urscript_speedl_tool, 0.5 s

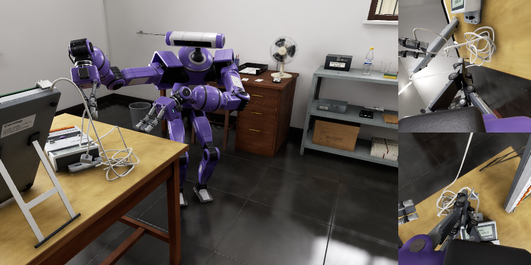R -388 358 996, 21 84 -49, -96 8 -28, 0. L -219 456 1097, -60 35 -72, 22 94 27, 0. Camera 1376, 0 40 92, 100 -1 0

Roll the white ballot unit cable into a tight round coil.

speedl(in_tool([-0.002, -0.003, -0.003, -0.01, 0.00, -0.01]), a=5) # right
rq_move(255) # right
speedl(in_tool([0.000, 0.000, 0.000, 0.00, 0.00, 0.00]), a=5) # left
rq_move(255) # left
